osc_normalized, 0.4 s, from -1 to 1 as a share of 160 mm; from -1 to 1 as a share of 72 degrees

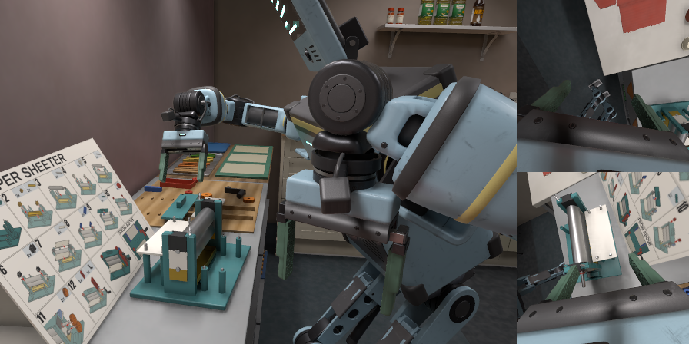R 476 -157 199, 15 54 -83, 91 -40 -9, 90. L 329 418 240, 0 0 -100, 70 -71 0, 110. Base. Camera 506 747 471, -24 -93 -27, -97 24 3

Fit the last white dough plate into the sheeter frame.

[-0.212, -0.461, -0.262, -0.184, 0.040, 0.029, -0.64, 0.000, 0.000, 0.000, 0.000, 0.000, 0.000, -1.00, 0.000, 0.000, 0.000]
